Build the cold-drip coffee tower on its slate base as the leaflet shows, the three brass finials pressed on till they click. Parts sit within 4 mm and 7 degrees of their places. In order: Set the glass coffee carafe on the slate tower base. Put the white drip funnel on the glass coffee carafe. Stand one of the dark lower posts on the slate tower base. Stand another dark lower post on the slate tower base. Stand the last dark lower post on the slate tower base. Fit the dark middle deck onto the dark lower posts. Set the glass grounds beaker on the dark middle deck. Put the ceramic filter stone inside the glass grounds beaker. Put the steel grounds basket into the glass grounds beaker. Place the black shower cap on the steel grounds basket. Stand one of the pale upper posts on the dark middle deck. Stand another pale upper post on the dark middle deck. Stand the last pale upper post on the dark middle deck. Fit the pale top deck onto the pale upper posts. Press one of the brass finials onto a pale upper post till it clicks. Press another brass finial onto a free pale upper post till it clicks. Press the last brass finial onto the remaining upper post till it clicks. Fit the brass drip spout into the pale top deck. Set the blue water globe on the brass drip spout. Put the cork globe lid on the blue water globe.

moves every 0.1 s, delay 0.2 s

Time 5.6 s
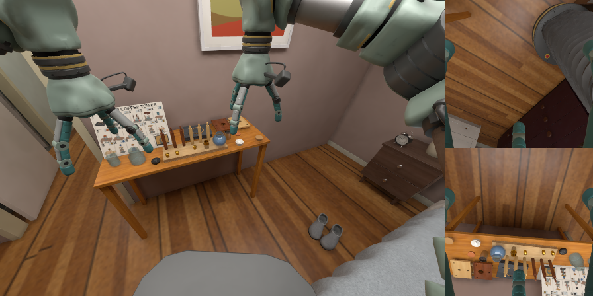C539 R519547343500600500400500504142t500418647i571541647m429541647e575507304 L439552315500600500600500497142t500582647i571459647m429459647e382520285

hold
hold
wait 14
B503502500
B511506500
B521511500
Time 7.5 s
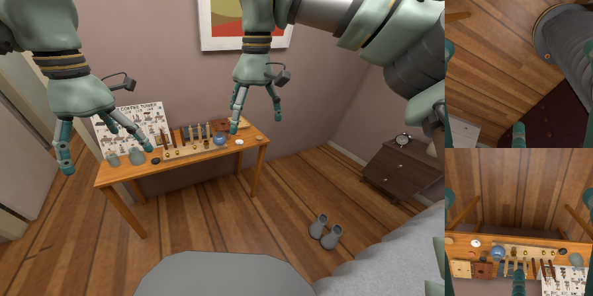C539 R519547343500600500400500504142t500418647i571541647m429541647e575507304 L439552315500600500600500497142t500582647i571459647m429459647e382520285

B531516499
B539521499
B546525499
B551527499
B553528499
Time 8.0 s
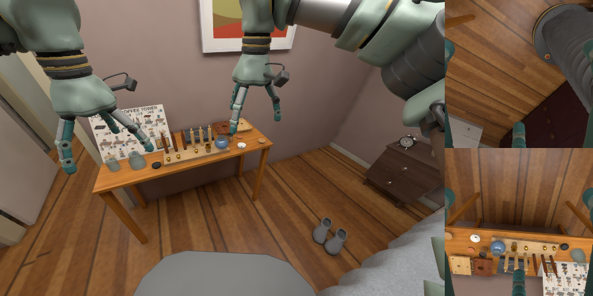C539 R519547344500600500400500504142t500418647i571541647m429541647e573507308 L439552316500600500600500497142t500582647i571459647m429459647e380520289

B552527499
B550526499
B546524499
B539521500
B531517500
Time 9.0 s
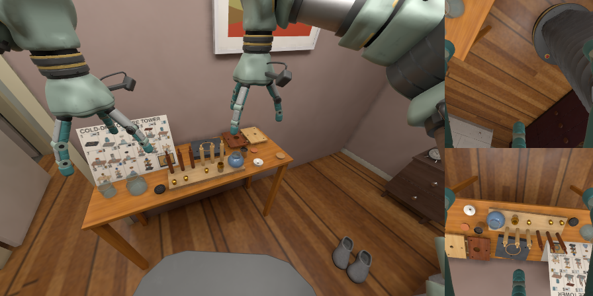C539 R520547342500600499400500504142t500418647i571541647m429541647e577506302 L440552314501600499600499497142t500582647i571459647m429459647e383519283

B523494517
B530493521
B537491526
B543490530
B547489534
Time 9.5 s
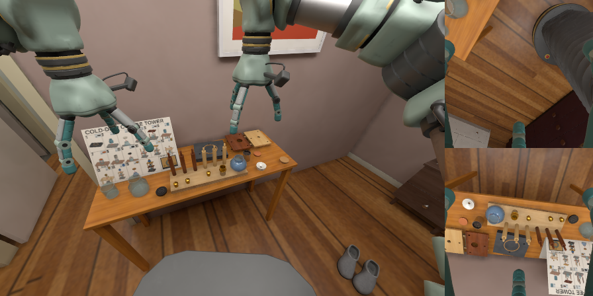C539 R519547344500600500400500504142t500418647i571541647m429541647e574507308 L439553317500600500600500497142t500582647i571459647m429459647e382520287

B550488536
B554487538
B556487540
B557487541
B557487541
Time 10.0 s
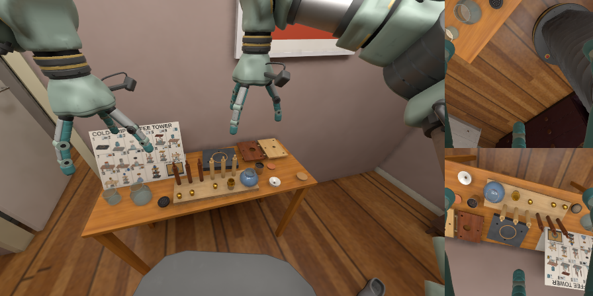C539 R519547344500600500400500504142t500418647i571541647m429541647e575507305 L439552316500600500600500497142t500582647i571459647m429459647e382520285

B557487540
B555487539
B552488537
B547489534
B542490530
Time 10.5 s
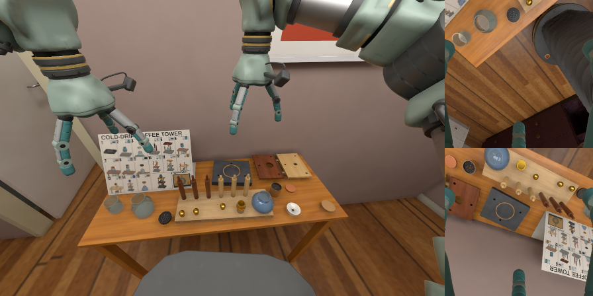C539 R519547343500600500400500504142t500418647i571541647m429541647e575507304 L439552315500600500600500497142t500582647i571459647m429459647e382520284

B537491526
B531492522
B523494517
B516496511
B509498506
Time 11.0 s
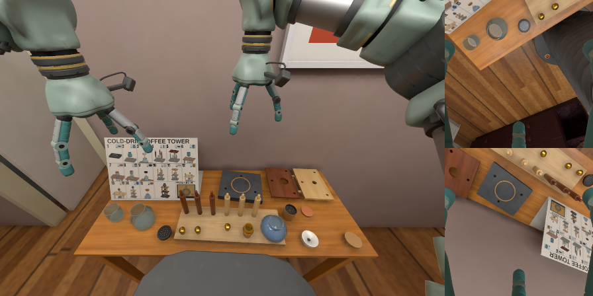C539 R519547343500600500400500504142t500418647i571541647m429541647e575506303 L439552315500600500600500497142t500582647i571459647m429459647e382520284

hold
hold
hold
hold
hold
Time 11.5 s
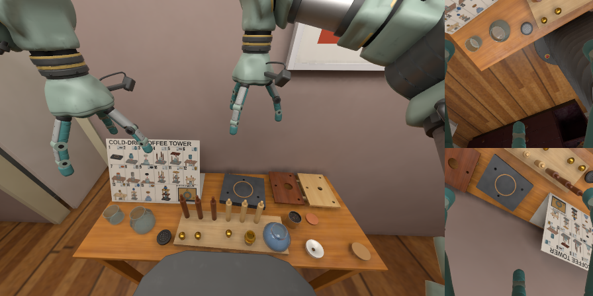C539 R519547343500600500400500504142t500418647i571541647m429541647e575506304 L439552315500600500600500497142t500582647i571459647m429459647e382520284

hold
hold
hold
hold
hold
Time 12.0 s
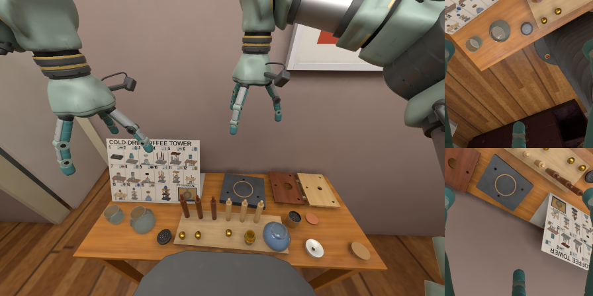C539 R519547343500600500400500504142t500418647i571541647m429541647e575507304 L439552315500600500600500497142t500582647i571459647m429459647e382520284

hold
hold
R503500499 L501500499t500495500i495503500m505503500
R511504499 L500504499t500488500i489506500m511506500
R522509499 L498510499t500488500i490506500m510506500
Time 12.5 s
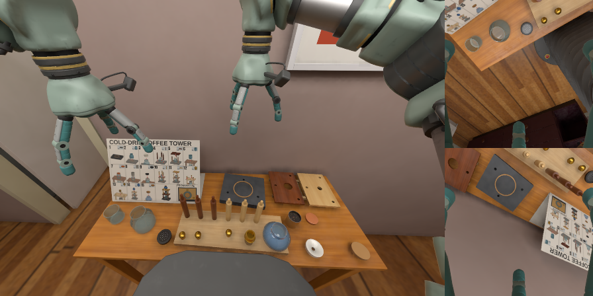C539 R519547343500600500400500504142t500418647i571541647m429541647e575507304 L439552315500600500600500497142t500581647i570460647m430460647e382520285

R538517500 L496520500t500491500i491505500m509505500
R551524502 L494529501t500494500i490506500m510506500
R561529503 L492538502t500495500i490506500m510506500
R564532503 L490543503t500495500i491505500m509505500
R565532502 L489545503t500493500i490506500m510506500
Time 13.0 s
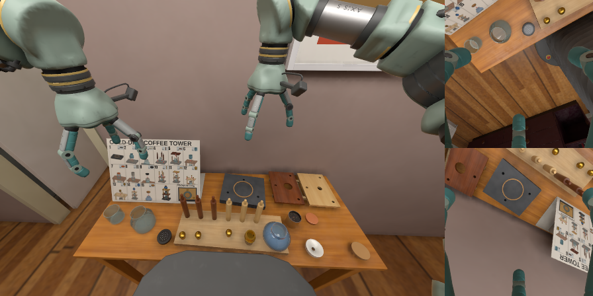C539 R531553344500600500400500504142t500418647i571541647m429541647e584510304 L437559316500600500600500497112t500566647i555469647m446469647e380524285

R565532501 L488546503t500492500i490506500m510506500
R565531502 L488546502t500492500i490506500m510506500
R565531502 L488546502t500492500i496502500m504502500
R565531503500499500500 L489546502t500491500i497502500m503502500
R565531502 L489547503t500491500
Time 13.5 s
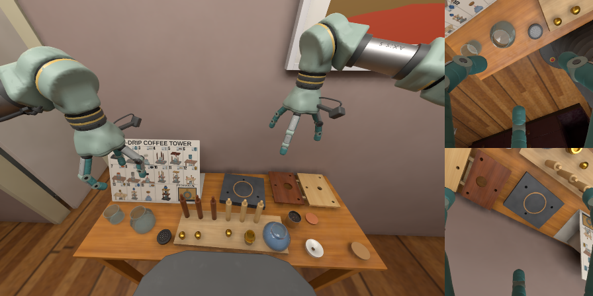C539 R559568346500600500400500504142t500418647i571541647m429541647e608521296 L432580318500600500600500497081t500554647i540477647m460477647e373538282

R565532502 L488547503t500501499i497502499m503502499
R564531502 L488547503t500491498i484509496m516509496
R564531502 L488546503t500497500i499500500m501500500
R564531503 L489546502t500487499i490506498m510506498
R563530503 L488546503500499500500t500501501i508496502m492496502
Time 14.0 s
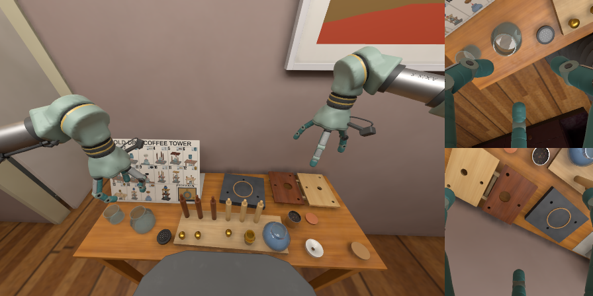C539 R583580347499600500400499503142t500418647i571541647m429541647e620529289 L427598319500600500600500497062t500545646i531482645m469482645e370546280

R559528502 L489546502
R551525501 L489545503
R541520501 L490543502i503498500m497498500
R529514500 L491538502501500500500
R519508500 L493533501
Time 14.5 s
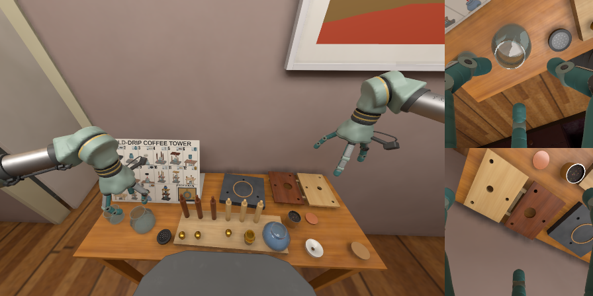C539 R607592349499600500400499503142t500418647i571541647m429541647e628536282 L423617321500600499600500497071t500544647i538479647m462479647e368555277

L495526500
R504500499 L496520500
R501499499 L498514500
L498509500
hold
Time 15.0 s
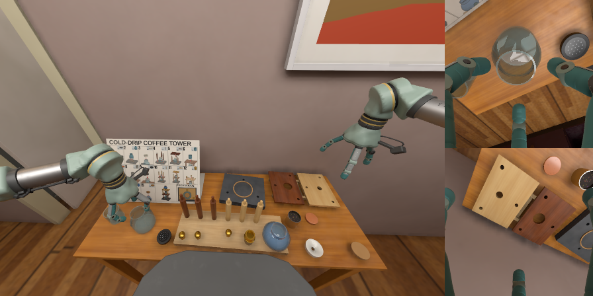C539 R613595349500600500400500503142t500418647i571541647m429541647e630539281 L420630322500600500600500498071t500544647i538478647m462478647e367560276

L500501499
hold
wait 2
L499508499
L498517499
L498521499
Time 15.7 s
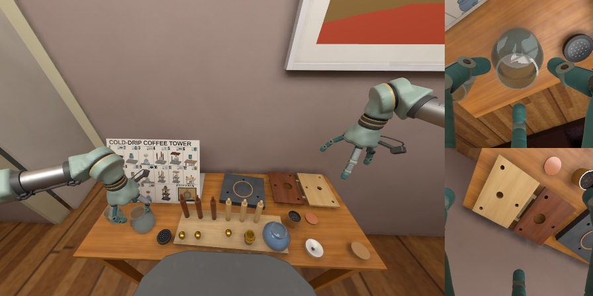C539 R613595350500600500400500503142t500418647i571541647m429541647e630539281 L420632322500600500600500497071t500544647i538478647m462478647e367561276

L499519499t500495500i496502500m504502500
L500512499t500488500i489506500m511506500
L500506499t500488500
Lt500496499i495502499m505502499
Lt500492497i490506496m510505496
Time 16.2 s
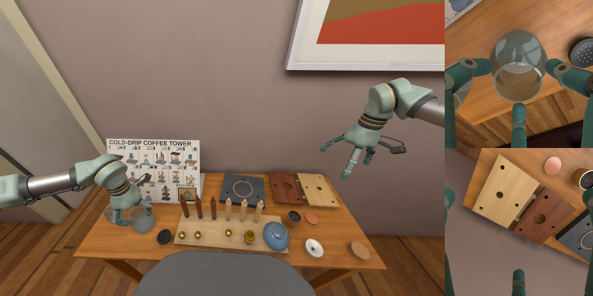C539 R613595350500600500400500503142t500418647i571541647m429541647e630539281 L420639322500600500600500497057t500536647i532482647m468482647e368564276

Lt500486495i482511493m517510493
Lt500483494i480513491m519511492
Lt500484495i481513492
hold
hold
hold
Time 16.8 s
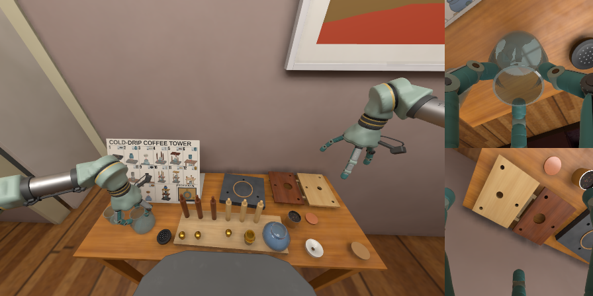C539 R613595350500600500400500503142t500418647i571541647m429541647e630539281 L420639322500600500600500497050t500533646i529483646m472484646e368565276

hold
L500498498
L500497498
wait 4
L502493500
L504484502
L512471508
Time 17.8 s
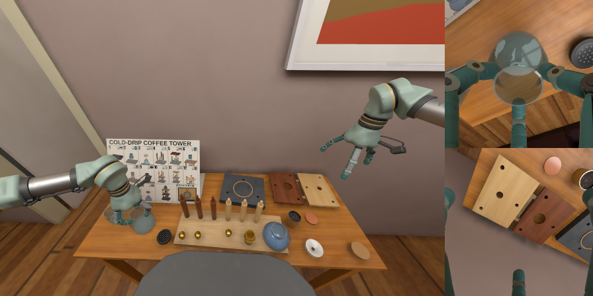C539 R613595350500600500400500503142t500418647i571541647m429541647e630539281 L420639321500600500600500498050t500533646i529483646m472484646e368564276

L524459517
L536452525
L545451532
L549453534
L551455535
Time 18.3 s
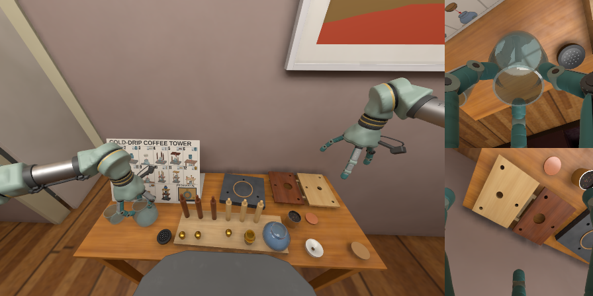C539 R613595350500600500400500503142t500418647i571541647m429541647e630539281 L426628326500600500600500497050t500533646i529483646m472484646e371561282

L552456534
L554458532
L558461528
L562467522
L567476514
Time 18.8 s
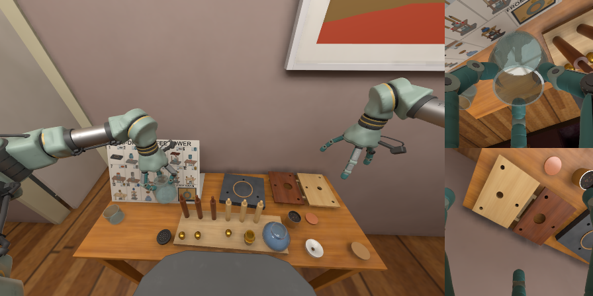C539 R613595349500600500400500503142t500418647i571541647m429541647e630539280 L448609342500600500600500497050t500533646i529483646m472484646e391550305

L571487506
L572499503
L572510504
L570518508
L568524512
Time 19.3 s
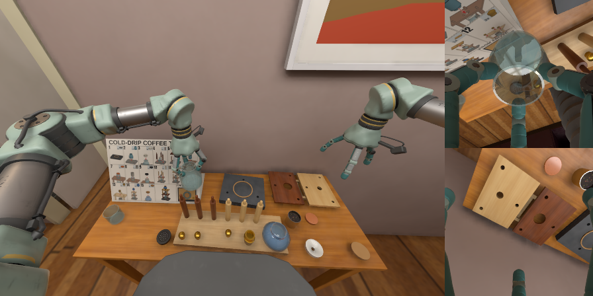C539 R613595349500600500400500503142t500418647i571541647m429541647e630539280 L476602347500600499600500498050t500533646i529483646m472484646e415547318

L566528515
L565530517
L563532517
L561532518
L555531516
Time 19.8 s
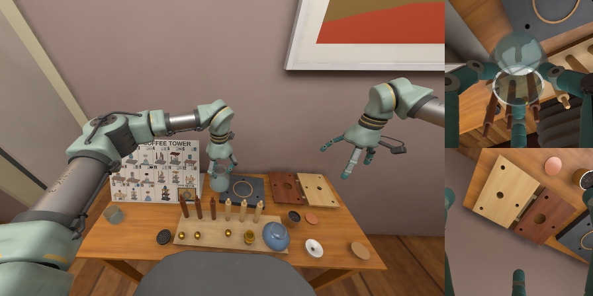C539 R613595349500600500400500503142t500418647i571541647m429541647e630539280 L504613353500600499600500498050t500533646i529483646m472484646e442554324

L546528513
L534523509
L522517506
L511510503
L504504501
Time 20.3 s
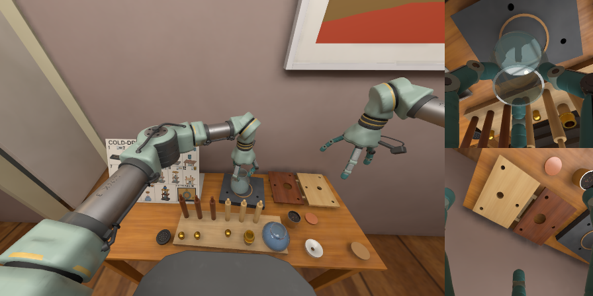C539 R613595349500600500400500503142t500418647i571541647m429541647e629539280 L523624359500600499600500498050t500533646i529483646m472484646e461560323

L500501500
hold
hold
hold
hold
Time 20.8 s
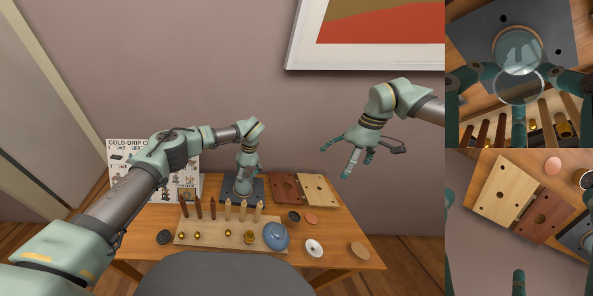C539 R613595349500600500400500503142t500418647i571541647m429541647e630539280 L526628360500600500600500497050t500533646i529483646m472484646e466562322

L498500498
L498502499
L498504499
L498505499
L498505498
L498505498
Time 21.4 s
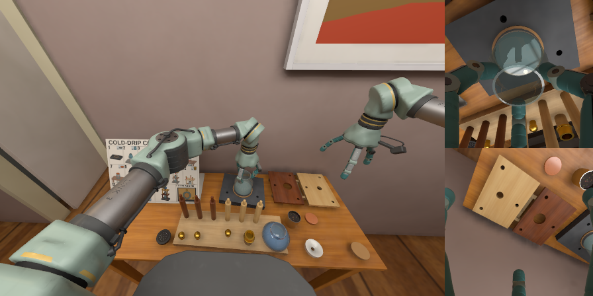C539 R613595349500600500400500503142t500418647i571541647m429541647e630539280 L526629360500600500600500497050t500533646i529483646m472484646e466563322

L498505498
L499506498
L499506499
L499504499
L499498498
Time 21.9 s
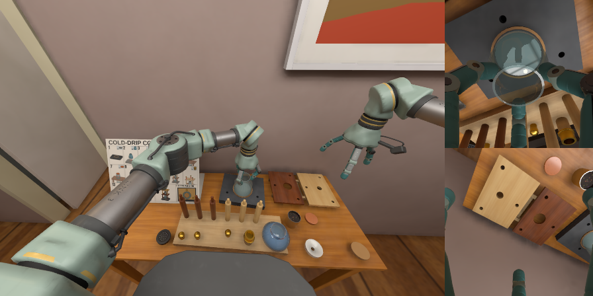C539 R613595349500600500400500503142t500418647i571541647m429541647e630539280 L526632360500600500600500498050t500533646i529483646m472484646e466565322

hold
hold
hold
hold
hold
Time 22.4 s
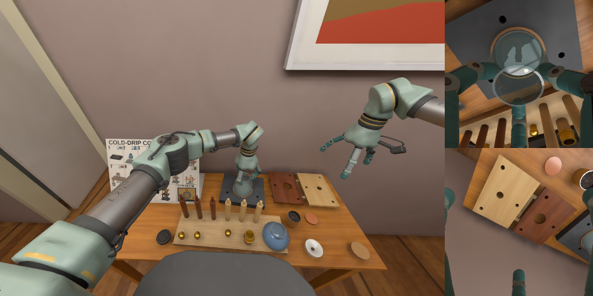C539 R613595349500600500400500503142t500418647i571541647m429541647e629539280 L526632360500600500600500497050t500533646i529483646m472484645e466565322

Rt500504500i497498500m503498500 Lt500488497i485509495m514509495
R497502495t500512500i490494500m510494500 Lt500496499i495503499m505503499
R495506491i490494500m510494500 L499498499t500501500i501500500m499500500
R491513484500499500500t500510499i491495499m509495499 L499497499t500502500i502499500m498499500
R488518478t500506500i491495500m509495500 L499496499t500503500i503499500m498498500
R485523473500497500500t500505500i490495500m510495500 L498489499t500504500i503498500m497498500
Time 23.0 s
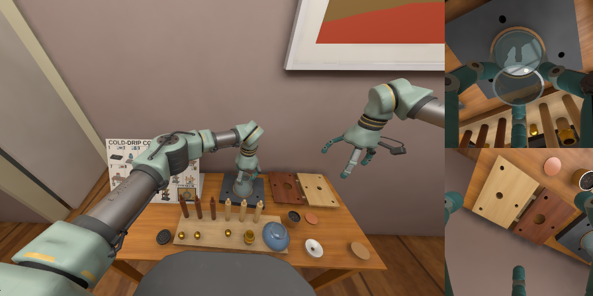C539 R612596348500600500400500503127t500428647i562536647m438536647e630539280 L526632360500600500600500497052t500534646i530482646m471483646e466565322

R483526469500497500500t500505500i490494500m510494500 L496480498t500507500i505497500m494496500
R482529466500495500500t500506500i490494500m510494500 L487469496i505497500m494497500
R481529465500495500500t500508500i490494500m510494500 L474462494
R481530465500494500500t500508500i490494500m510494500 L457461492
R481529466500494500500t500509500i496498500m504498500 L444464490
